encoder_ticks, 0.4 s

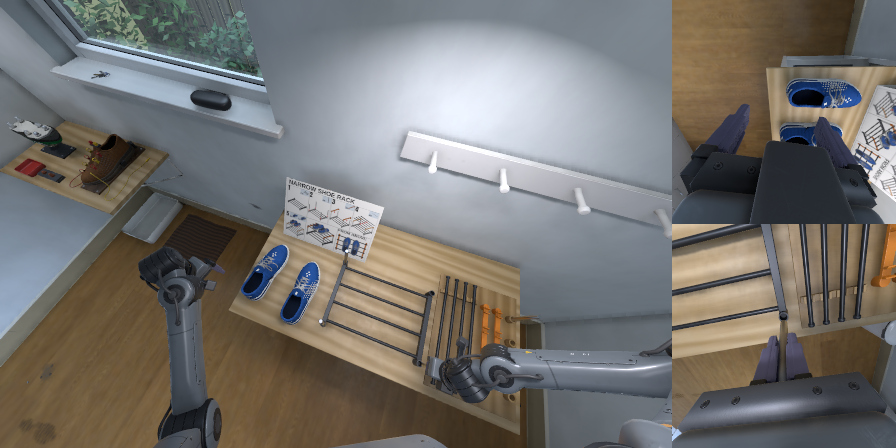R joints 37 73 -115 128 -21 -50 -39, 100 -299 960, 0 0 -100, -46 -89 0, 13. L joints 2 9 9 106 26 -111 19, 420 379 1070, 0 0 -100, 78 -62 0, 94. Torso joints 678. Base. Camera 222 -7 1791, 45 -5 -89, -12 -99 0
2470,2878,741,3508,1810,1475,1605,13,2070,2154,2145,3251,2340,787,2259,94,678,0,0,2048

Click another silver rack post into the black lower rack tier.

2447,2838,739,3446,1851,1495,1585,0,2070,2154,2145,3251,2340,787,2259,94,678,0,0,2048
